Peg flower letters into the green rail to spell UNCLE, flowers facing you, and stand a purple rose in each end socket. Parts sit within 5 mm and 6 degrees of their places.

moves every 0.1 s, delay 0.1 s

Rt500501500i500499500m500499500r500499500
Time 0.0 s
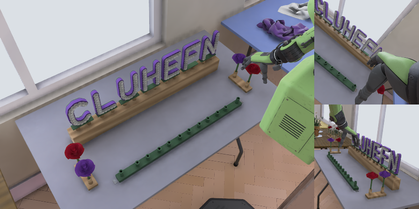C552 R605745482500600500433500574096t515488623i521606624m504606625r487607622e674645465

R500501503499501502500t500509501i500491501m500491500r500491500
R500503507498503505500t500511501i500487501m500488500r500488500
R501504513495506508500t500515501i500486501m500488500r500488500
R503506518493509512500t500506500i500495500m500490500r500490500
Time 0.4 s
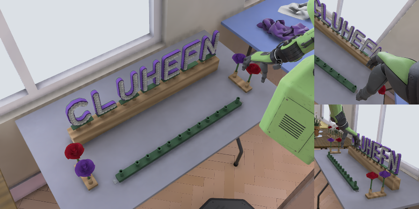C552 R605746484495600498435499576083t515497624i521595625m504597625r488597622e676646464

R505506522492511514500t500506500i500496500m500495500r500495500
R507506523493512515500t500502500i500500499m500500499r500496500
R509505524493512514500t500511500i500494500m500499500
R511504525493512514500t500501500i500499500m500499500r500499500
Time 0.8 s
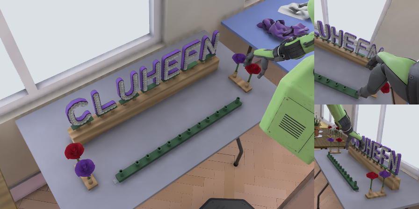C552 R607748492475596490448495585071t515505624i521590625m504591625r488589622e681652459

R513503526493512514500m500497500
R515502527493513514500
R518501528494514513500m500499500
R521500529494514512500
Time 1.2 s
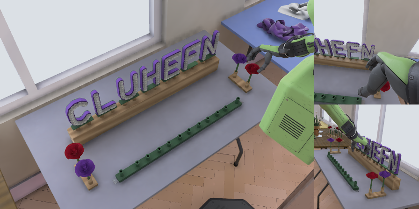C552 R613749505452587487468496595068t515506624i521588625m504588625r488589622e686661452

R523500529494514512500
R524500529494515512500
R521499526495514510500
R517498520497511507500
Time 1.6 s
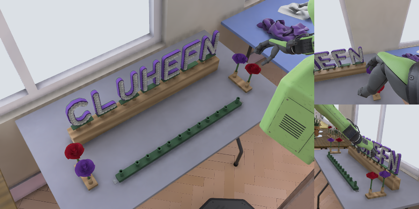C552 R621749515438578491485499599068t515505624i521588625m504588625r488589622e687666449

R510499512498507504500
R504500505
hold
hold
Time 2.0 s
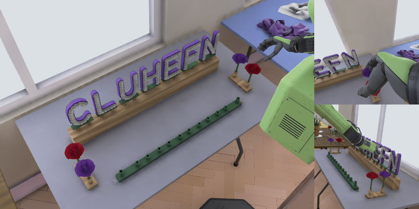C552 R625748519433574495494501600068t515505624i521588625m504588625r488589622e687668448

hold
B500500502
B500500508
B500500518
B500500528
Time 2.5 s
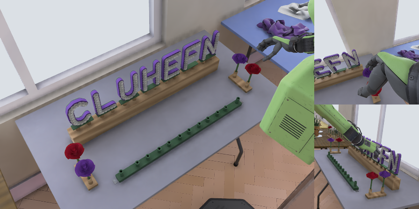C552 R623748520433574494492501600068t515505624i521588625m504588625r488589622e686668448

R498499500 B500500537
B500500545
B500500552
B500500559
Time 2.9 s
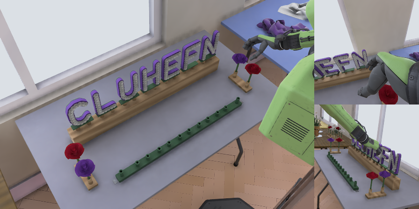C552 R604748521434574487481501598068t515505624i521588625m504588625r488589622e677668456

B500500566
R499499499 B500500572
B500500577
B500500580
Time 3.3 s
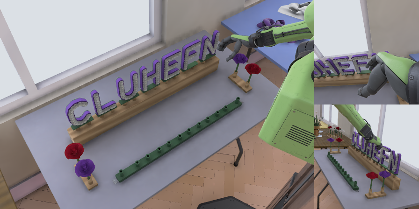C552 R573748518438574474463501593068t515505624i521588625m504588625r488589622e658668468

R499500499 B500500583
B500500586
B500500588
B500500588
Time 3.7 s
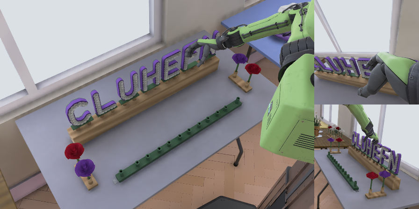C552 R531748505447574459439501579068t515505624i521588625m504588625r488589622e622668480

B500500586
B500500584
B500500582
B500500578
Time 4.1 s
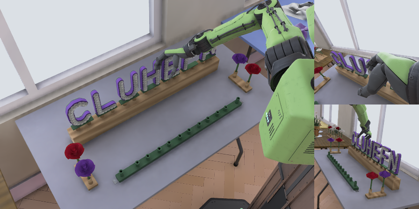C552 R501748486457574448424501565068t515505624i521588625m504588625r488589622e599668482

B500500573
B500500568
B500500562
B500500555
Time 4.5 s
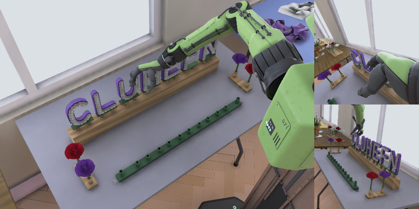C552 R476748463469574441412501548068t515505624i521588625m504588625r488589622e573668479

B500500547
R501500501 B500500538
B500500529
B500500521
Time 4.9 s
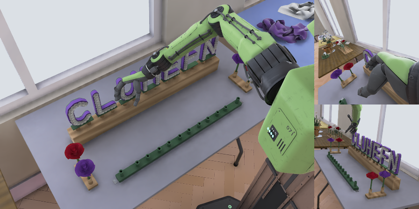C552 R464748446477574437407501536068t515505624i521588625m504588625r488589622e556668474

R500500501 B500500512
R500500501
hold
hold
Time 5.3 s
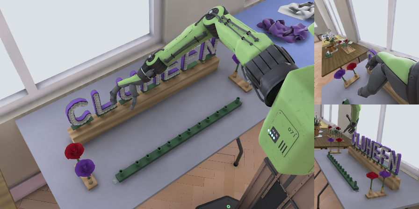C552 R461748442479574437406501533068t515505624i521588625m504588625r488589622e552668472

R496497507500502500500 B500500500
R491495516500504500500
R485492528499508500500
R482491537499512501500
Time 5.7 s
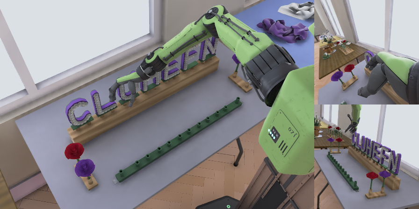C552 R459747447476574437407501537068t515505624i521588625m504588625r488589622e551668472

R481490544500514501500
R484489546500514501500
R488490546501514500500
R491492544501514500500
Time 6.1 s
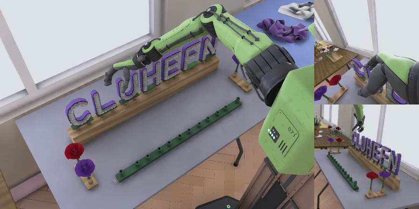C552 R452743465464573442416501554068t515505624i521588625m504588625r488589622e549666471

R495496536501512501500
R499500525500508501500
R501501512500505501500
R500500504
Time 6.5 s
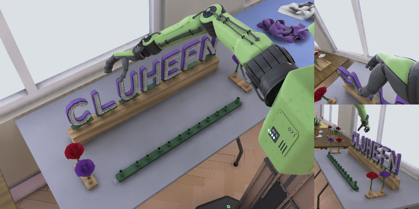C552 R450741479456573448424500565068t515505624i521588625m504588625r488589622e548666471

hold
hold
R502506506500503500500t500504500i500496500m500496500r500496500
R506513513499507501500t500505500i500495500m500495500r500495500
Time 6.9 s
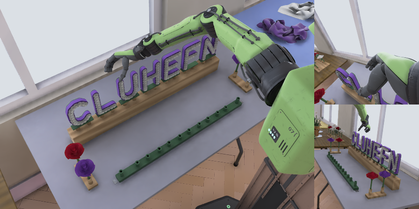C552 R450742480454573450426500567067t515506624i521588625m504588625r488588622e549667471

R510524515498511502500t500505500i500495500m500495500r500495500
R512531511498512502500t500505500i500495500m500495500r500495500
R511532504499511501500t500505500i500495500m500495500r500495500
R507525500499508501500i500495500m500495500r500495500
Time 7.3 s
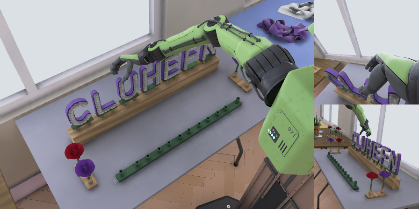C552 R455753485445571456437500578054t515512624i521581625m504581625r488581622e554679468

R503516499499506500500t500504500i500495500m500495500r500495500
R502511499500504500500t500504500i500495500m500495500r500495500
R501505499500502500500t500504500i500495500m500495500r500495500
R501502500t500504500i500495500m500495500r500495500
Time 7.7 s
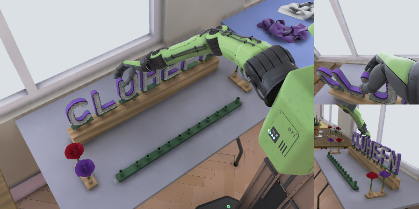C552 R455758484443571459442500581044t515516624i521576625m504576625r488576622e555684466

Rt500504500i500495500m500495500r500495500
Rt500504500i500495500m500495500r500495500
Rt500504500i500495500m500495500r500495500
Rt500504500i500495500m500495500r500495500
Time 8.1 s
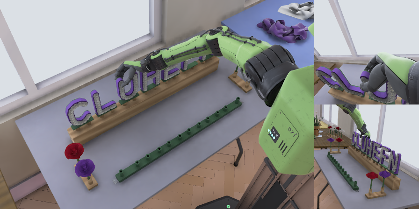C552 R455758485442570459442501582032t515521624i521569625m504569625r488569622e555685466

Rt500504500i500495500m500495500r500495500
Rt500505500i500495500m500495500r500495500
Rt500501500i500499500m499500500r500494500
Rt501513497i500494498m500498499r500496500
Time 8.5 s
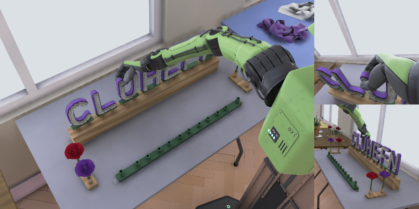C552 R455758485442570459442501582027t515523625i521565626m504565626r488563622e555685466

Rt502525492i499488495m500494497
Rt503533487i499482493m501491496r500495498
Rt502531488
R500496500t502531488i500481493m501489496
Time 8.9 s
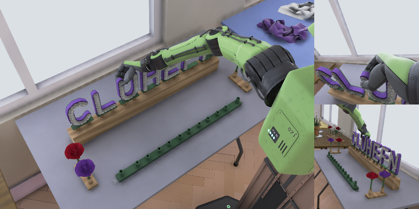C552 R455758485442571459442500582024t516526624i521565625m504565625r487562622e555685466

R499492500500500499500t502531489
R498487500
R498484500499500498500
R499480498497500497500
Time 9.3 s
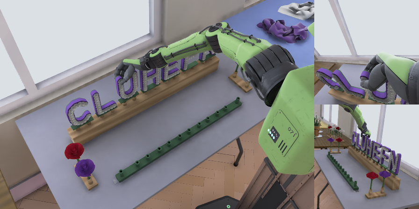C552 R455755485443571459442501582024t516526624i522565625m505565625r487561622e555682467

R501482495496501495500
R508492488492504493500
R516504481490507492500
R519511474493509492500
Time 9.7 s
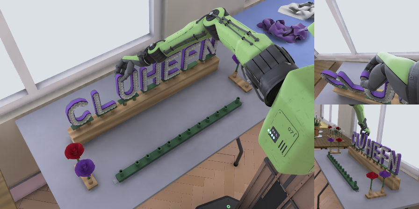C552 R456750482447572454446513583024t516526624i522564625m505565625r487561622e552670471

R516510470498510495500
R507502470504509498500
R497493473509508502500
R489482473511507504500
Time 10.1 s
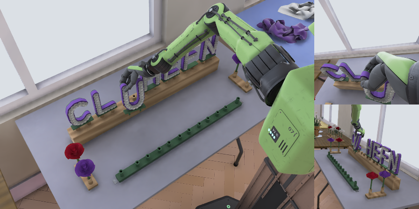C552 R461753470445574461458515589024t516526624i522564625m505565625r487561622e552666472

R486474472510507505500
R485466470508507506500
R487464470505507507500
R490468475504506506500
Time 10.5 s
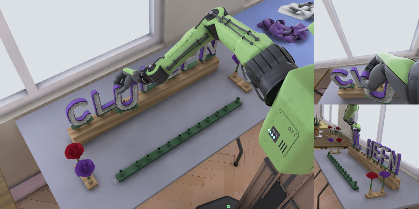C552 R454742460436574477467501594024t516526624i522564625m505565625r487561622e552669471

R493476484504504504500
R496487493
R499496498501501501500
hold
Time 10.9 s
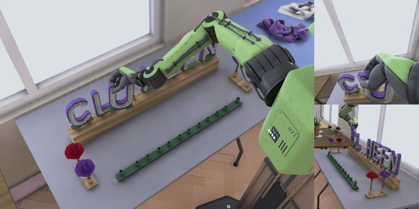C552 R452734454432571484472495596024t516526624i522564625m505565625r487561622e550672470

hold
B499500501
B492500505
R500500500500500500500 B480500514
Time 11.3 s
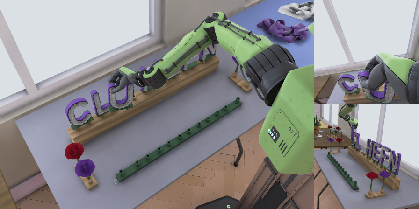C552 R452734454432572484472495596024t516526624i522564625m505565625r487561622e551673470

R502499500 B465499524
B452499533
R505497500 B443498538
B438498541
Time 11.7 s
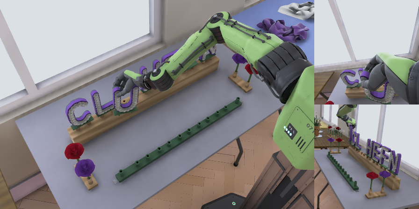C552 R459734449433572479466495594024t516526624i522564625m505565625r487561622e556673471

B437497543
B440498540
R499501499i498482494r501495498 B447498535
B457499527
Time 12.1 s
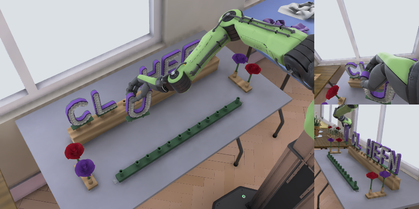C552 R474734440436571471454495588024t516526624i522564625m505565625r487561621e568674475

R500500499 B471499519
R499501499 B486500509
R498502499
hold
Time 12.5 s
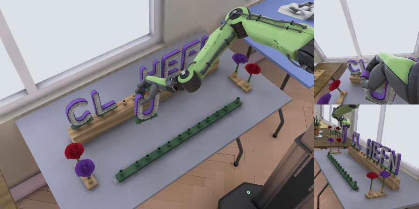C552 R479733439437571468451495587024t516526624i520565625m505565625r487560621e571673477

hold
hold
hold
hold
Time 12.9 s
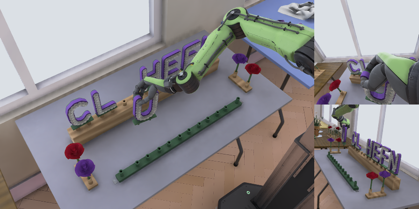C552 R479734438438571468451495587024t516526624i520565625m505565625r487560621e571673477

R500504499e500504500
R499511499e500510500
R500518499e500518500
R501523500e501525500
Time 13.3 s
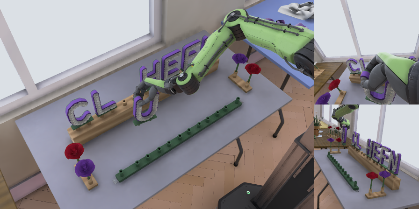C552 R478737438438571468451495587024t516526624i520565625m505565625r487560621e571675477

R501528500e503531499
R501529500e503532499
R501526499t501531488m500489495r501496499e501526500
R501524499e500524500
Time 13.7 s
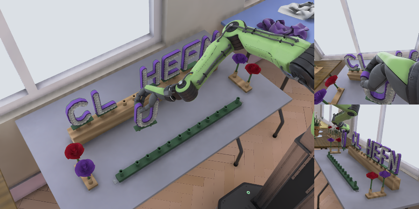C552 R479749438438572468451496587024t516526624i520565625m505565625r488561621e572689476

R501523500e500522500
R501524500e501524500
R501525500e501525500
R501525499e501525500
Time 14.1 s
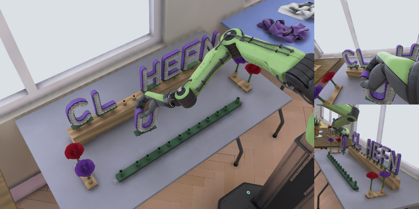C552 R479758438438572468451496587024t516526624i520565625m504565625r488560621e572696476

R501523499e500523500
R501523499e500522500
R501524500e500524500
R501523500e500521500
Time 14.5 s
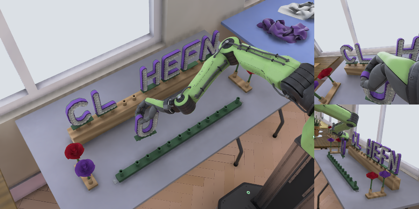C552 R479768438438572468450496587024t516526624i520565625m504565625r488560622e572706476

R501518500e496514502
R501511500e496508501
Re498504501
Rt500531488
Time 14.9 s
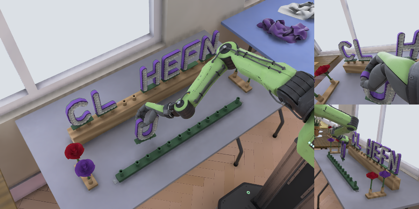C552 R478774438437571468451495587024t516526624i520565625m504565625r488560622e571713477

hold
hold
R500500499
R499498496501500500500
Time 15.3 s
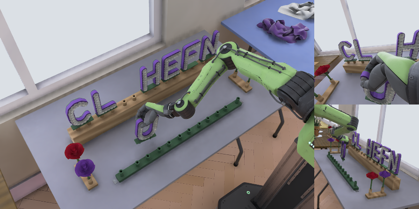C552 R479774438437571468451495587024t515526624i520565625m504565625r488561622e571713477

R497494490502500500500
R495490481503500500500
R494488471503499499500
R494487462503498498500
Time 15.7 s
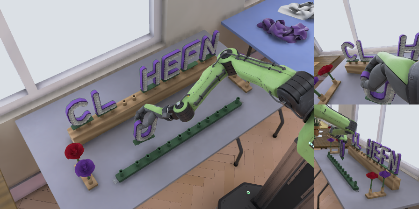C552 R477772433437572471451492587024t515526624i520565625m504565625r488561622e572720475

R495487458502497497500
R497489458501495497500
R498492463500495497500
R498495471499495497500
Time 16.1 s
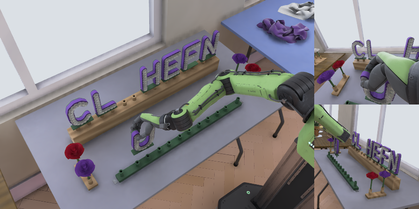C552 R475767417442575469446493584024t515526624i520565625m504565625r488561622e571737462

R498498478499496498500
R499500486
R500501491500498499500
R500501496
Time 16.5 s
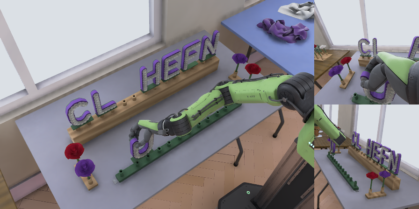C552 R474767408446577466442495581024t515526624i520565625m504565625r488561622e570745453

hold
hold
hold
R500504500500500499500
R499508500
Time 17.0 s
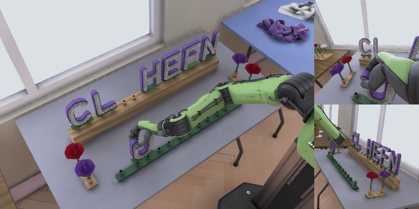C552 R474767408446577465441495581024t515526624i520565625m504565625r488561622e570745452

R499510500499500498500
R499508501
R500505501
hold
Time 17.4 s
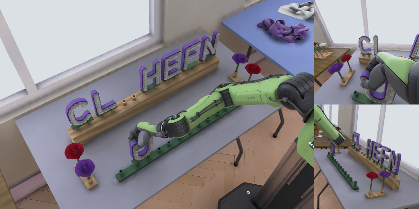C552 R473770408447577465441497581024t515526624i520565625m504565625r488561622e570746452

hold
hold
R500506501499500499500t501535485i500479492m500487494r500495498
R500509501t501536485i500478492
R501511501498500499500t501537485
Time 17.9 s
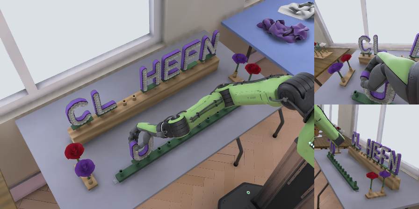C552 R473771408447577464441497581024t515526624i521564625m504564625r488561622e570746452

R501513501
R502515502499500498500
R503516504
R503513504
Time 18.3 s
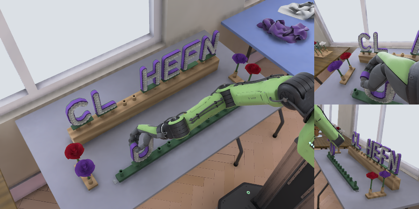C552 R474775408448577462441499581024t516526624i522564625m504564625r488561622e572747452

hold
R502509503
hold
Rt499529490i498484495m500491497r501496499
R501505501500500499500t499510498i499495499m500497499r500499500
R501502500t500499500i500501500m500501500r500501500
R501501499t500498500i501502500m500502500r500502500
